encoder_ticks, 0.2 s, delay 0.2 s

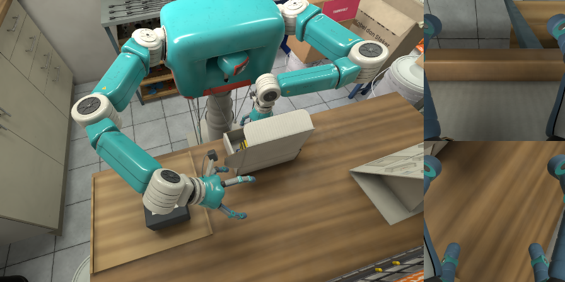R joints 83 53 -66 70 131 -68 26, 582 -145 942, 0 73 -68, 100 1 1, 118, tips 0 -65 123, 66 0 123, 0 66 123, -65 0 124. L joints 91 35 -82 119 85 -81 58, 336 53 812, 3 0 -100, -71 71 -2, 118, tips 0 65 124, 65 0 123, 0 -66 123, -67 0 123. Torso joints 333. Base. Camera 741 -234 1488, -51 12 -85, 29 96 -4
2991,2651,1294,2842,3535,1271,2345,118,0,-65,123,66,0,123,0,66,123,-65,0,124,3086,2441,1113,3402,3021,1127,2709,118,0,65,124,65,0,123,0,-66,123,-67,0,123,333,0,0,2048

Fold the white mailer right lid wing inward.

2965,2730,1284,3044,3492,1409,2399,118,0,-65,123,66,0,123,0,65,123,-66,0,124,3077,2436,1108,3383,3033,1129,2687,117,0,65,124,65,0,123,0,-65,123,-61,0,125,333,0,0,2048
